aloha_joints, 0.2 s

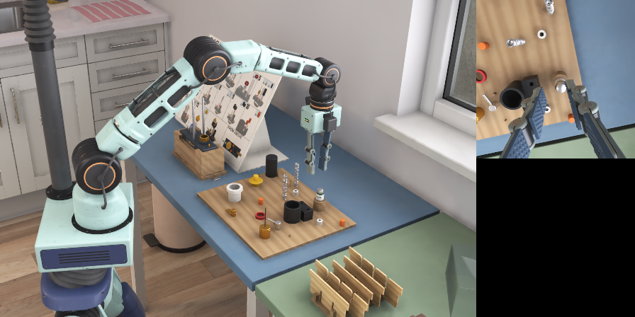R joints -11 45 10 65 -7 70 -93, 621 185 142, 0 1 -100, 91 41 1, 30. Torso joints 409. Base. Camera 188 -1323 1001, 12 87 -48, 99 -13 1
[-0.200, 0.789, 0.182, 1.143, -0.126, 1.216, -1.623, 0.22, 0.409, 0.000, 0.000, 0.000]

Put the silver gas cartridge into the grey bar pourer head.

[-0.199, 0.826, 0.142, 1.137, -0.105, 1.175, -1.659, 0.22, 0.409, 0.000, 0.000, 0.000]
